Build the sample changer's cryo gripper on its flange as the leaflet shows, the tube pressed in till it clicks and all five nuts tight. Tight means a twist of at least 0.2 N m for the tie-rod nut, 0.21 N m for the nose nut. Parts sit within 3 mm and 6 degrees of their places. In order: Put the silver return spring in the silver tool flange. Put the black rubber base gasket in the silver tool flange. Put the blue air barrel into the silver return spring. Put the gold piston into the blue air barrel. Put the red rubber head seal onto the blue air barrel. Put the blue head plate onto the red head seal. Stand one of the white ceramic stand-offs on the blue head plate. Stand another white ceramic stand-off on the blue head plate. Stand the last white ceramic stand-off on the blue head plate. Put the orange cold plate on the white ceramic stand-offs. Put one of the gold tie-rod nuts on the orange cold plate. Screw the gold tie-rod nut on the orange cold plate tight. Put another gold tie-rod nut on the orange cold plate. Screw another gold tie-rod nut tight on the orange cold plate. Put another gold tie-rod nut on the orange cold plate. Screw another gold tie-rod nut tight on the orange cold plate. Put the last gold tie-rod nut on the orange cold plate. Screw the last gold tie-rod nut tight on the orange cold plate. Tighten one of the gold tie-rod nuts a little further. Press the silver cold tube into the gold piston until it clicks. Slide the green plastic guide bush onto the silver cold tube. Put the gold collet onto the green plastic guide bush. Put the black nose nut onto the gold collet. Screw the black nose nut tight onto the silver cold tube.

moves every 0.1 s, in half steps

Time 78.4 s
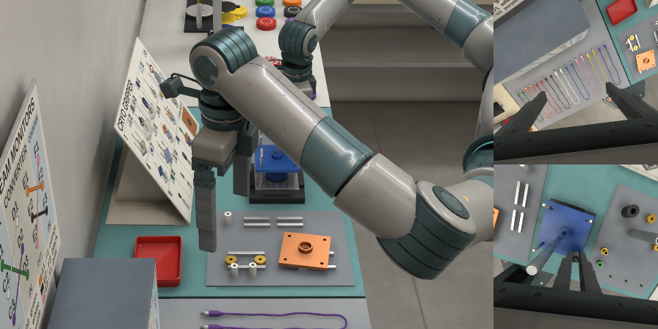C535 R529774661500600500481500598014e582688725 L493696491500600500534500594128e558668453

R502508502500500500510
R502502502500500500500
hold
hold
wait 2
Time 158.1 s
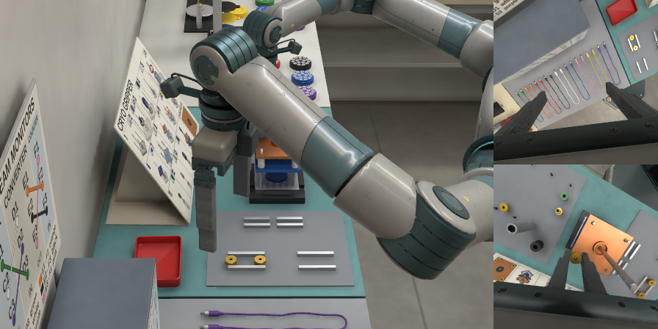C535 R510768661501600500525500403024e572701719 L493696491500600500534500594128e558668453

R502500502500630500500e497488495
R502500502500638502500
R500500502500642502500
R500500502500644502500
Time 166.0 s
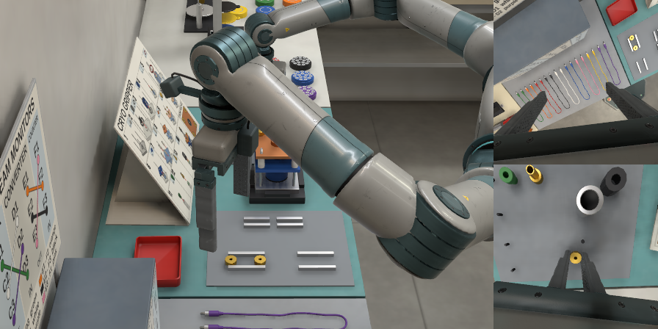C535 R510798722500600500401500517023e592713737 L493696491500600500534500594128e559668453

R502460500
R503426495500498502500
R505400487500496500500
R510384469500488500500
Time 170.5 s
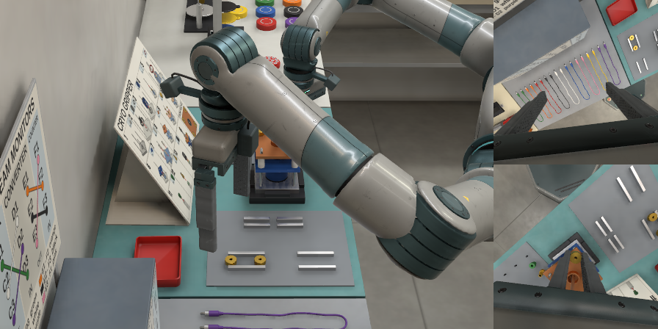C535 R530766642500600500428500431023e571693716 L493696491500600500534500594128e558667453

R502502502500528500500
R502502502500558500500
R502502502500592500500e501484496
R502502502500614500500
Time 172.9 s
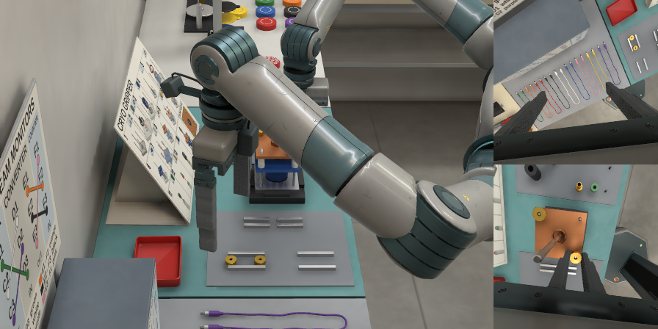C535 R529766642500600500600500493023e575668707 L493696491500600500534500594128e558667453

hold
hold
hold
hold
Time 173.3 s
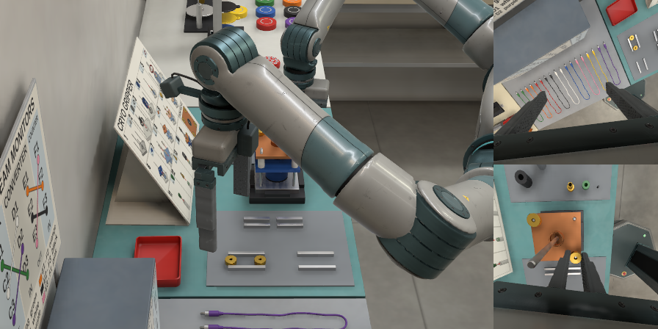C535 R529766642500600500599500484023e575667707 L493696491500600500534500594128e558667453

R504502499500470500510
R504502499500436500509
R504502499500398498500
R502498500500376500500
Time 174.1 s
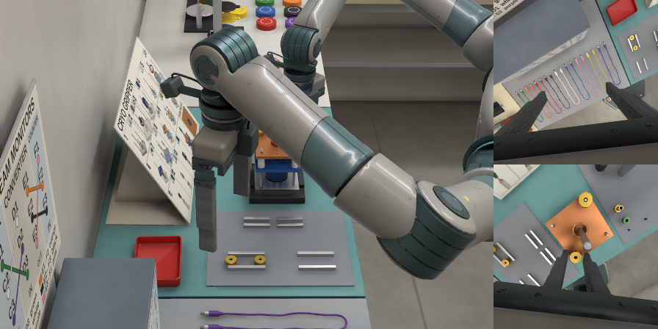C535 R530767642501600500561499579032e573676711 L493696491500600500534500594128e558667453

R500500502500354500500e492534512
R502500502500352500500
R502498500500352500500
R502498500498354500500
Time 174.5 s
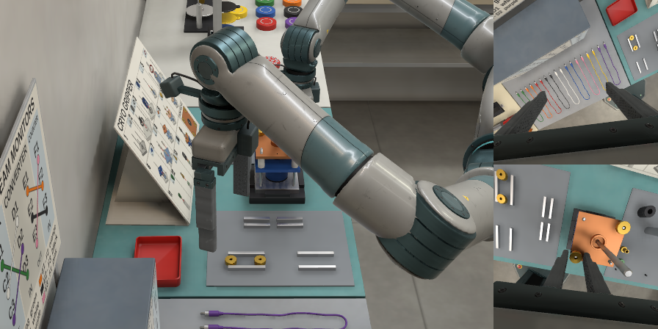C535 R530767642500600501482499598032e572682713 L493696491500600500534500594128e558667453

R502498500498354500500e495530507
R502498502498354500500
R502498502500352500500
R502500502500352500500
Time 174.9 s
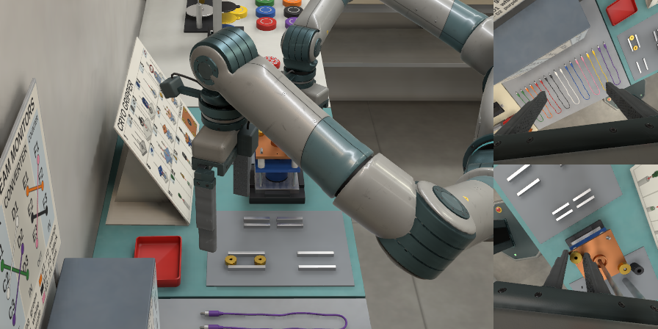C535 R530767642500600500415500553032e572687714 L493696491500600500534500594128e558667453

R502500502500354500500e495526505
R502500502500354500500
R502498502500354500500
R502498502500354500500
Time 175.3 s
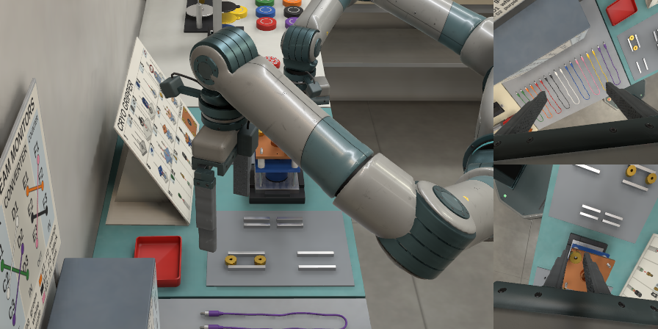C535 R529767642500600500404500473032e571691715 L493696491500600500534500594128e558667453

R502498500498354498500e494524501
R502498502500352498500
R504498501500352500500
R504500501500352500500
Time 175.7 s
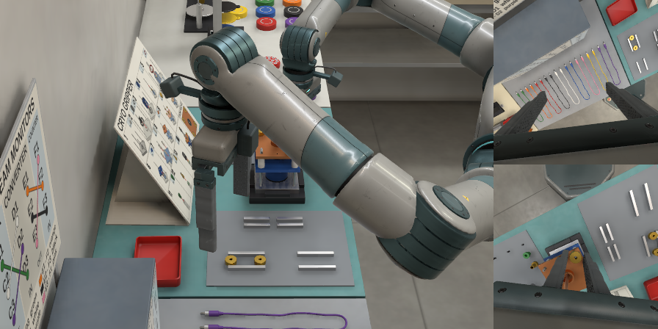C535 R529767642501600500455500411032e571695716 L493696491500600500534500594128e558667453

R504498501498354500500e496522501
R502500502498354500500
R502498502500354500500
R502498502500360500500e493518495
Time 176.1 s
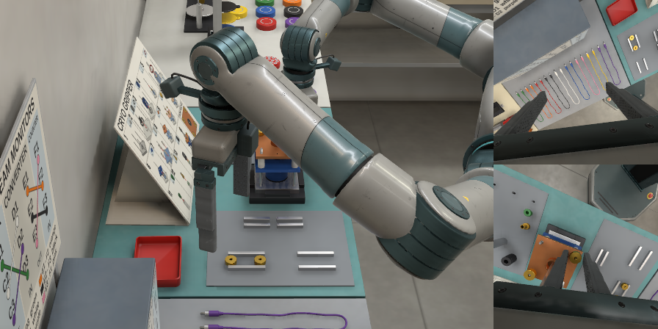C535 R530767642501600500536499407032e570699716 L493696491500600500534500594128e558667453

R502498500500398500500
hold
hold
hold
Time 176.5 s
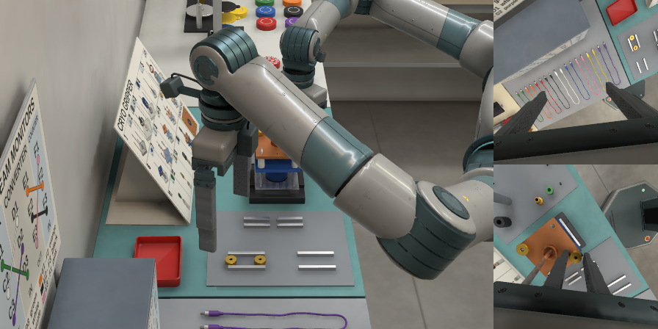C535 R529767642501600500572499431032e570700716 L493696491500600500534500594128e558667453

hold
hold
R502500502500500500480
hold
hold
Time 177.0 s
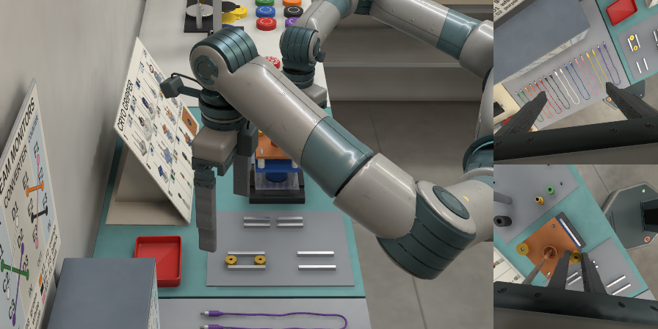C535 R529767642501600500573499431024e570700716 L493696491500600500534500594128e558667453

hold
R504500501500516500500
R504500501500546500500
R504500501500582500500
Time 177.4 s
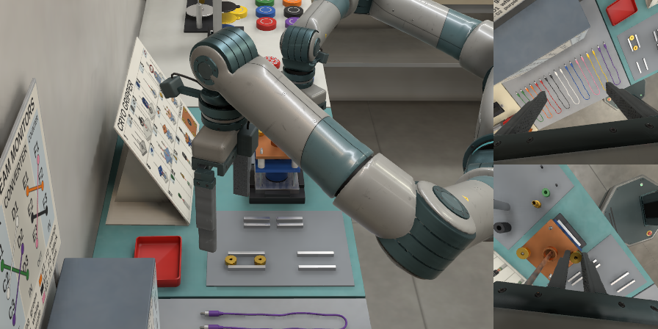C535 R529767642501600500562500422023e570700716 L493696491500600500534500594128e558667453

R504500499500612500500e502482498
R502500500500632500500
R502500500500642500500
R502500500500646500500
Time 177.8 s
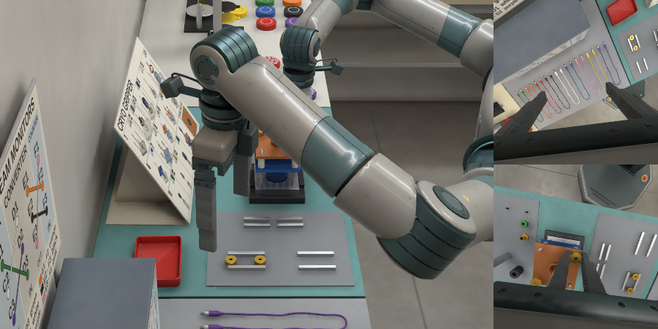C535 R529767642501600500494500400023e571697716 L493696491500600500534500594128e558667453

R502500500502646500500
R502500500502646500500e501478496
R502500502502646500500
R502500502502646500500
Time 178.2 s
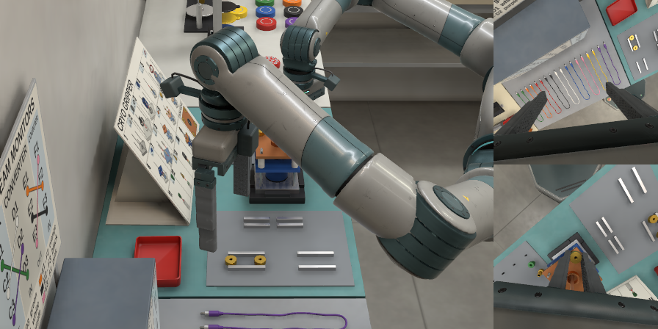C535 R529767642501600500430500429023e571694716 L493696491500600500534500594128e558668453

R502500502502646500500e501476494
R502500502502646500500
R502500500502648500500
R502500500502648500500e500476492
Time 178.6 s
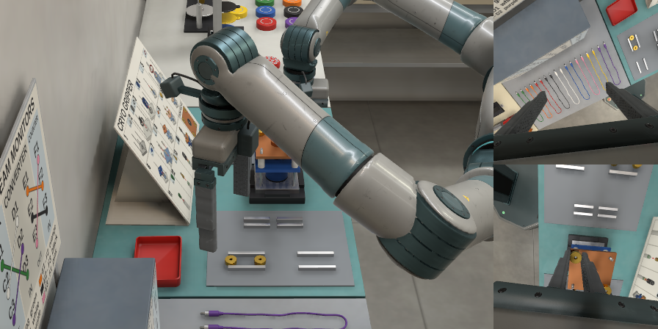C535 R529767642500600500401500515023e572690715 L493696491500600500534500594128e558667453

R502500500502648500500
R502500502500646500500
R502500502500646500500e502472489
R502500502500646500500
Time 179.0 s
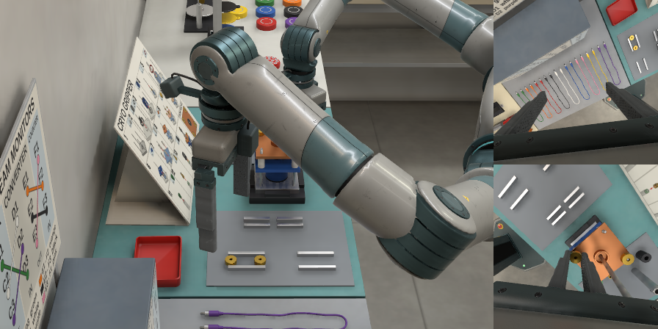C535 R529767642500600500436500577023e572686714 L493696491500600500534500594128e558667453

R502500502502646500500
R502500502502646500500
R502500502502648500500e501468484
R502500500502648500500
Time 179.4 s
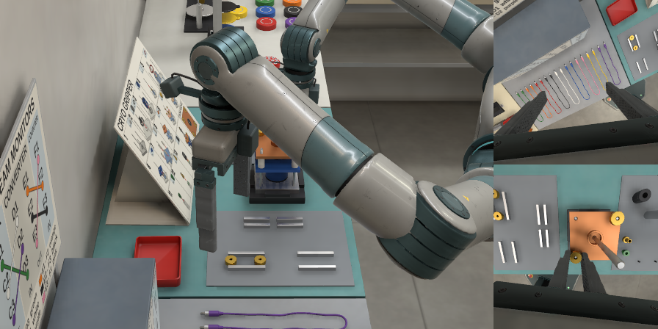C535 R529767642500600500523500597023e573681713 L493696491500600500534500594128e558667453

R502500500502648500500
R502500502502646500500
R502500502502646500500e501462477
R504500501502646500500
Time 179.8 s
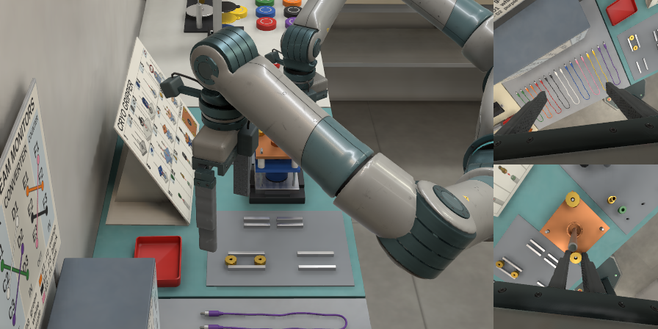C535 R529767642500600500582500557023e574675710 L493696491500600500534500594128e558667453

R504500501502646500500
R504500501502622500500
R502500502502578500500
hold
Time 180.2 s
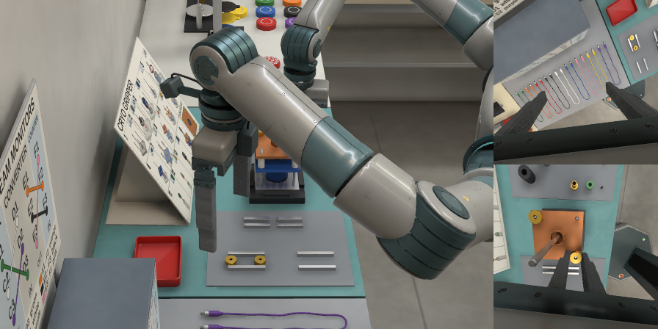C535 R529767642500600500599500488023e575669708 L493696491500600500534500594128e558668453

hold
hold
hold
R502500500500468498510
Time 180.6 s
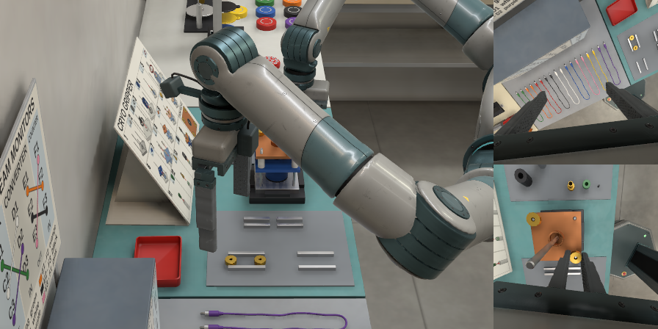C535 R529767642500600500599500485023e575669707 L493696491500600500534500594128e558667453

R502500500500436498509
R502498502500398500500
R503498503500374500500e493530514
R504498501500360500500
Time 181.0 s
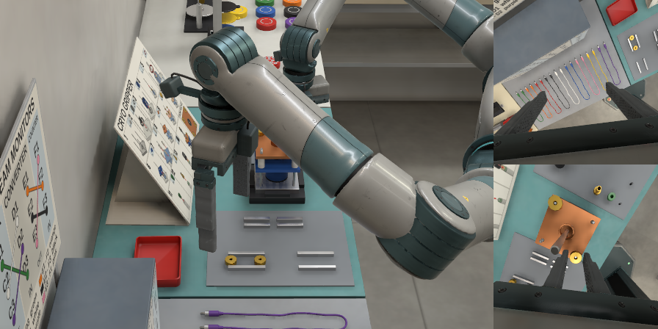C535 R529767642501600500595499531032e574673709 L493696491500600500534500594128e558667453

R502498502500356500500
R502498500498354500500
R502498502498354500500
R502500502498354500500e494534511
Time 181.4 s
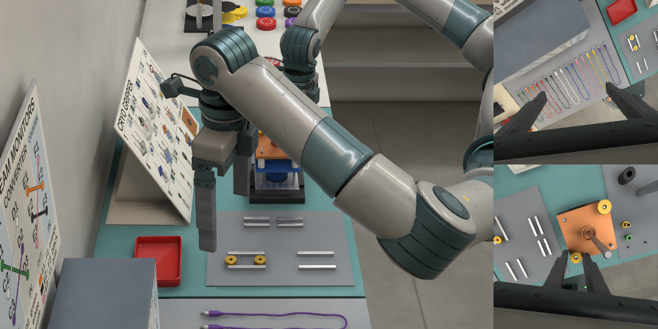C535 R529767642501600500542499591032e573679712 L493696491500600500534500594128e558667453

R502500502498354500500
R502498500500352500500
R502498500498352500500
R502498502498354500500e495530507
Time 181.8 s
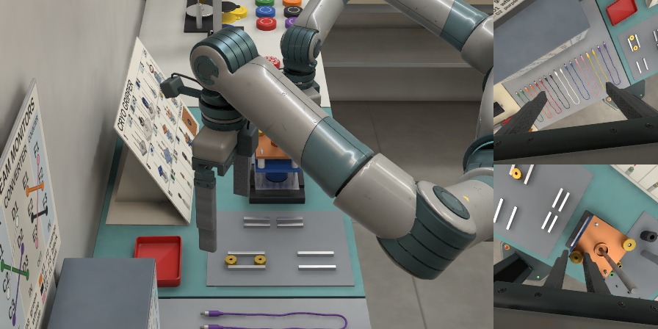C535 R530767641501600500451500587032e572684713 L493696491500600500534500594128e558667453

R502500502498354500500
R502500502500354500500
R502498502498352500500
R502498502500352500500e495526505
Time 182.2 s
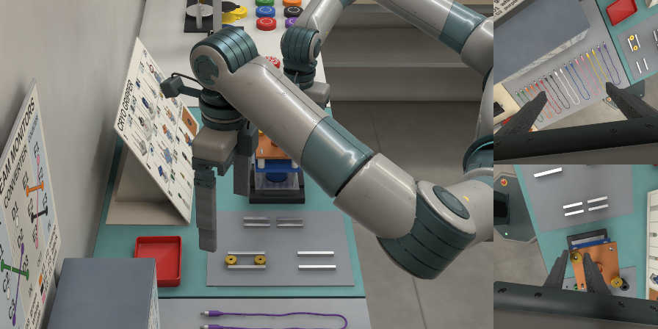C535 R529767642501600500403501523032e572689715 L493696491500600500534500594128e558667453

R502498502498354500500
R502498502500354500500
R502500500498354500500e494526501
R502500502500352500500
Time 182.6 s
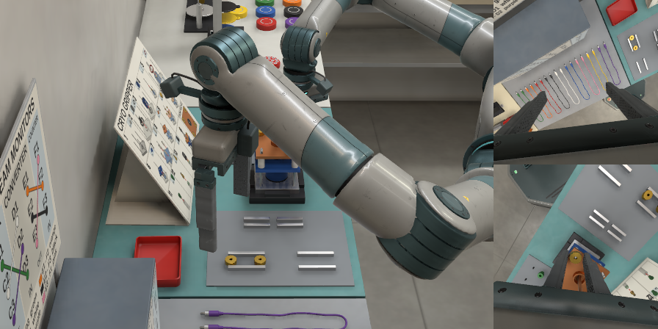C535 R529767642500600500417500444032e571693716 L493696491500600500534500594128e558667453

R502498502500352500500
R504498501500354500500e494524499
R504498501500354500500
R502498502498354500500e496518499
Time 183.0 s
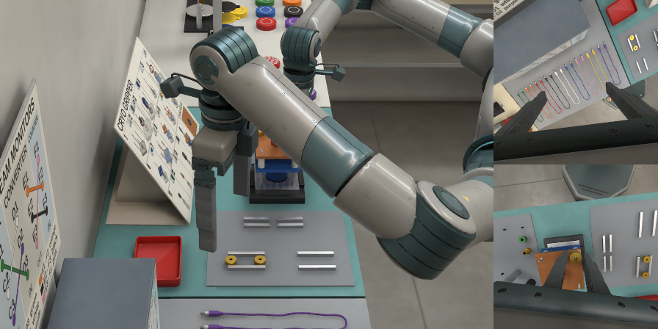C535 R530767642501600500476500403032e571696716 L493696491500600500534500594128e558667453

R502500502498352500500
R502498502500352500500
R502500502500360500500
R502500500500400500500
